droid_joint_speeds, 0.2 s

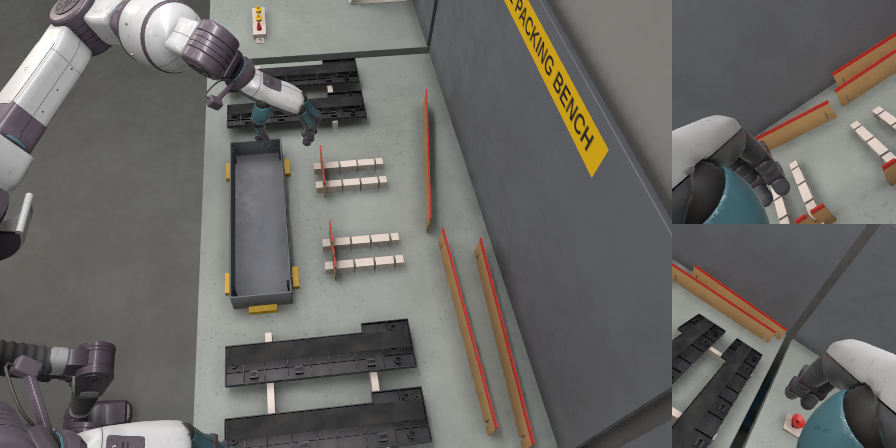R joints 152 76 -70 127 -88 98 -130, 558 -332 301, 0 0 -100, 100 0 0, 119, tips 21 -14 152, 30 130 154, 6 130 155. L joints 151 68 -92 114 79 -78 47, 733 328 201, 3 0 -100, -100 0 -3, 67, tips 22 -14 154, 30 -101 155, 6 -101 155. Torso joints 257. Base. Camera 749 -494 1048, 6 57 -82, 99 -11 0

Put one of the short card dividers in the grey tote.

[0.00, 0.01, 0.00, 0.00, 0.00, 0.00, -0.01, 0.00, 0.000, 0.000, 0.000, 0.000, 0.000, 0.000, 0.000, 0.000, 0.000, -0.32, -0.04, -0.06, -0.27, -0.25, 0.38, -0.14, 0.59, 0.000, -0.025, 0.000, 0.000, 0.034, 0.000, 0.000, 0.035, 0.000, -0.001, 0.000, 0.000, 0.00]
